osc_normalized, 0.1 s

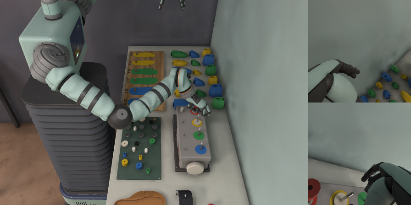R 594 -185 1022, 6 8 -99, 82 -57 0, 34, tips 13 8 93, 13 71 93, 5 37 63. L 471 144 1347, 0 0 -100, -100 0 0, 81, tips 13 10 103, 18 -89 104, 3 -90 105. Base. Camera 411 -997 1873, -1 72 -70, 100 1 0

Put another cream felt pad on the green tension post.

[-0.029, 0.012, 0.023, 0.000, 0.000, 0.000, 0.19, 0.001, 0.014, -0.006, 0.000, 0.000, 0.000, 0.000, 0.000, 0.000, 0.000, 0.000, 0.000, 0.000, 0.000, 0.000, -1.00, 0.000, 0.000, 0.000, 0.000, 0.000, 0.000, 0.000, 0.000, 0.000, 0.000, 0.000, 0.000]
